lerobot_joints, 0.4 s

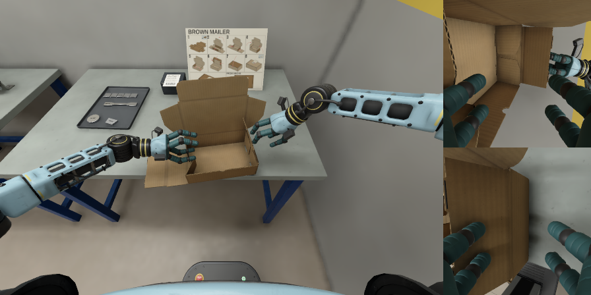R joints 105 49 -120 98 -67 46 -60, 526 -150 973, 17 44 -88, 14 -90 -42, 62, tips 18 -39 131, 19 39 131, -19 39 131, -19 -37 131. L joints 46 57 -71 92 -24 42 -102, 493 98 965, 20 -95 -22, 5 -22 97, 62, tips 19 39 131, 19 -39 131, -19 -39 131, -19 39 131. Torso joints 740. Base. Head 0 52. Camera 125 -2 1434, 61 0 -79, 0 -100 0
{"right_j1.pos": 104.7, "right_j2.pos": 49.3, "right_j3.pos": -119.7, "right_j4.pos": 97.7, "right_j5.pos": -66.9, "right_j6.pos": 45.8, "right_j7.pos": -59.8, "right_grip.pos": 55, "right_thumb_x.pos": 18.4, "right_thumb_y.pos": -39.3, "right_thumb_z.pos": 131.1, "right_index_x.pos": 18.6, "right_index_y.pos": 38.5, "right_index_z.pos": 130.8, "right_middle_x.pos": -18.6, "right_middle_y.pos": 38.8, "right_middle_z.pos": 130.8, "right_ring_x.pos": -18.6, "right_ring_y.pos": -37.1, "right_ring_z.pos": 130.7, "left_j1.pos": 46.1, "left_j2.pos": 57.0, "left_j3.pos": -71.0, "left_j4.pos": 91.8, "left_j5.pos": -23.7, "left_j6.pos": 42.5, "left_j7.pos": -102.2, "left_grip.pos": 55, "left_thumb_x.pos": 18.5, "left_thumb_y.pos": 39.0, "left_thumb_z.pos": 130.7, "left_index_x.pos": 18.6, "left_index_y.pos": -38.9, "left_index_z.pos": 130.5, "left_middle_x.pos": -18.6, "left_middle_y.pos": -39.3, "left_middle_z.pos": 131.0, "left_ring_x.pos": -18.6, "left_ring_y.pos": 39.2, "left_ring_z.pos": 131.1, "t1.pos": 740.5, "forward.pos": 0.0, "left.pos": 0.0, "turn_left.pos": 0.0, "pan.pos": -0.1, "tilt.pos": 52.1}

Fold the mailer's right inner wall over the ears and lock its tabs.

{"right_j1.pos": 99.1, "right_j2.pos": 45.3, "right_j3.pos": -121.7, "right_j4.pos": 112.1, "right_j5.pos": -131.1, "right_j6.pos": 35.6, "right_j7.pos": -1.3, "right_grip.pos": 56, "right_thumb_x.pos": 18.4, "right_thumb_y.pos": -39.7, "right_thumb_z.pos": 131.2, "right_index_x.pos": 18.6, "right_index_y.pos": 38.8, "right_index_z.pos": 130.8, "right_middle_x.pos": -18.6, "right_middle_y.pos": 38.6, "right_middle_z.pos": 130.7, "right_ring_x.pos": -18.6, "right_ring_y.pos": -39.8, "right_ring_z.pos": 131.2, "left_j1.pos": 45.8, "left_j2.pos": 56.2, "left_j3.pos": -71.0, "left_j4.pos": 89.9, "left_j5.pos": -23.6, "left_j6.pos": 43.7, "left_j7.pos": -103.1, "left_grip.pos": 70, "left_thumb_x.pos": 18.5, "left_thumb_y.pos": 38.9, "left_thumb_z.pos": 130.6, "left_index_x.pos": 18.6, "left_index_y.pos": -55.6, "left_index_z.pos": 129.4, "left_middle_x.pos": -18.6, "left_middle_y.pos": -62.1, "left_middle_z.pos": 127.8, "left_ring_x.pos": -18.6, "left_ring_y.pos": 39.8, "left_ring_z.pos": 131.0, "t1.pos": 739.5, "forward.pos": 0.0, "left.pos": 0.1, "turn_left.pos": 0.0, "pan.pos": 0.0, "tilt.pos": 52.1}
